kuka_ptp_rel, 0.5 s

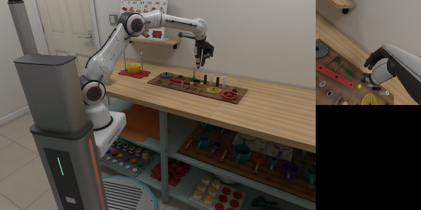R joints 41 36 68 11 53 -57, 685 -430 995, 0 0 -100, 98 -19 0, 23, tips 22 44 177, 34 88 178, 9 89 178, -14 57 94, -30 55 85. Torso joints 468. Base. Camera -795 -582 1495, 84 25 -48, 27 -96 -3

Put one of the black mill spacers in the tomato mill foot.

PTP_REL {A1 7.32, A2 8.91, A3 -11.00, A4 -1.25, A5 3.38, A6 -0.85}
